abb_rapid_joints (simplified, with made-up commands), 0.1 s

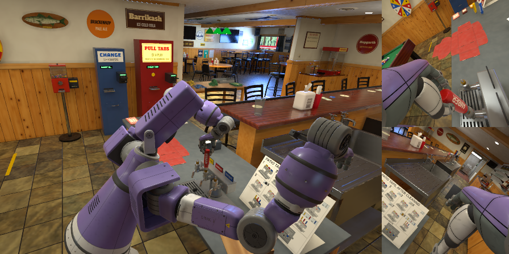R joints 120 62 -24 76 72 -106 -2, 498 -454 521, 21 7 -97, 97 12 22, 96, tips 15 -12 123, 21 106 124, 4 106 125, -12 107 122. L joints 159 13 -130 91 125 -104 166, 465 129 308, 1 0 -100, 35 -94 0, 23, tips 16 -26 124, 23 -65 125, 6 -63 125, -10 -40 64. Torso joints 416. Base. Camera -152 -737 881, 47 80 -38, 87 -49 4
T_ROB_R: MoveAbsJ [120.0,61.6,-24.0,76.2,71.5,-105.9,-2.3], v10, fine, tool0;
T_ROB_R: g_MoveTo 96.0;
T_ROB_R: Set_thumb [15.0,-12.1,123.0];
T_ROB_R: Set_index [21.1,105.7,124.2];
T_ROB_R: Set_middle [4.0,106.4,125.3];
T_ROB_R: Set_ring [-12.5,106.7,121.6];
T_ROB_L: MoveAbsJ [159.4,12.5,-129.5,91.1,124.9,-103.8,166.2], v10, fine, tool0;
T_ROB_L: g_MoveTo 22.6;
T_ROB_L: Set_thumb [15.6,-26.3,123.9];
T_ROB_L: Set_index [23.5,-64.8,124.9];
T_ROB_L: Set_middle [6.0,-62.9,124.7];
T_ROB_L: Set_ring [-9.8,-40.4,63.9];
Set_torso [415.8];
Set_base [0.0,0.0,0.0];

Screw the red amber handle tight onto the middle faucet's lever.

T_ROB_R: MoveAbsJ [120.4,61.4,-24.1,76.0,71.4,-106.1,-2.3], v20, fine, tool0;
T_ROB_L: MoveAbsJ [160.9,19.0,-123.5,105.0,107.9,-99.0,148.2], v600, fine, tool0;
T_ROB_L: g_MoveTo 6.9;
T_ROB_L: Set_thumb [17.4,-51.2,116.0];
T_ROB_L: Set_index [21.6,-53.2,121.0];
T_ROB_L: Set_middle [5.6,-51.3,119.9];
T_ROB_L: Set_ring [-9.8,-40.4,61.0];
Set_torso [414.9];
Set_base [0.0,-0.1,0.0];
